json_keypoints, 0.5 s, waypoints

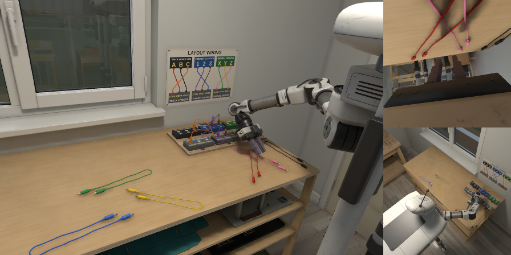R 635 -131 63, -76 -12 -64, 17 -99 -1, 26. Base. Camera -75 671 616, 78 -47 -41, -49 -87 7
{"arm": {"points": [725.9, -116.4, 139.7, 631.1, -108.5, 62.9, 638.7, -153.9, 62.7]}, "base": [0.0, 0.0, 0.000]}

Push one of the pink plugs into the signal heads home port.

{"arm": {"points": [711.3, -148.8, 130.8, 616.7, -141.0, 53.9, 624.3, -186.4, 53.6]}}
